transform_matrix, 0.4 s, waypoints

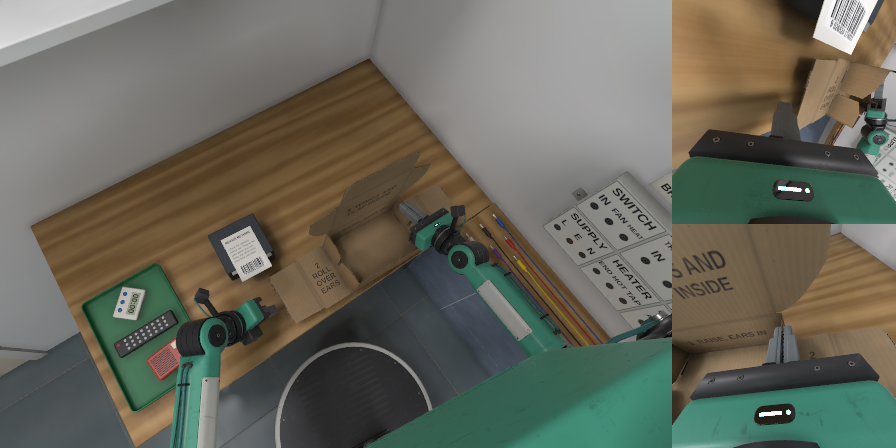R 497 -286 915, 90 19 -39, 16 -98 -12, 2. L 397 121 894, 10 -64 -76, 13 -75 65, 0. Camera 241 116 1839, 29 -22 -93, -42 -90 8
right matrix: 0.403 0.160 0.901 0.497 -0.047 -0.980 0.195 -0.286 0.914 -0.121 -0.387 0.915; gripper: 0.002
left matrix: 0.986 0.131 0.098 0.397 0.164 -0.750 -0.641 0.121 -0.011 0.648 -0.761 0.894; gripper: 0.000

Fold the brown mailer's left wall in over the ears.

right matrix: 0.399 0.162 0.903 0.498 -0.055 -0.978 0.200 -0.285 0.915 -0.129 -0.381 0.911; gripper: 0.000
left matrix: 0.986 0.132 0.099 0.396 0.164 -0.753 -0.637 0.119 -0.009 0.645 -0.764 0.874
